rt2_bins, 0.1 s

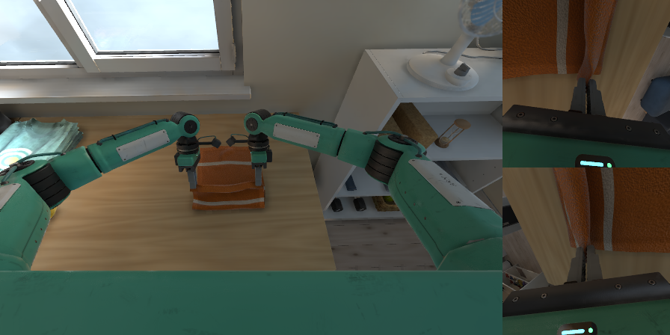R 522 -24 819, -50 -1 -86, 86 3 -50, 4. L 510 201 820, -50 -1 -87, -87 -3 50, 4. Base. Head 0 54. Camera 129 1 1454, 58 0 -81, 0 -100 0

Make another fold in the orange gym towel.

0 134 128 120 126 135 128 255 135 128 121 128 135 128 255 128 128 128 128 128
